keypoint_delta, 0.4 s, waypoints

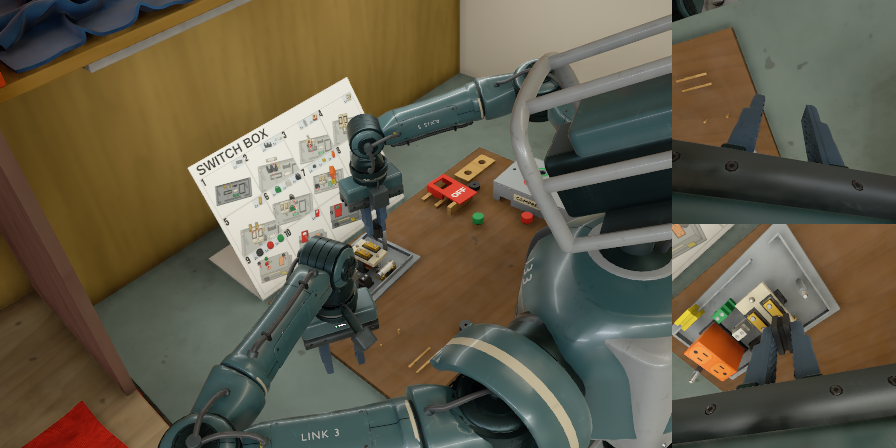R -24 842 978, 0 100 0, 92 0 39, 16. L -85 814 639, 0 100 0, -96 0 -28, 39. Base. Camera 957, -8 64 76, 99 12 0

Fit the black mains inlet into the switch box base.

R483504526500500519495500485 L500500500 B500500500
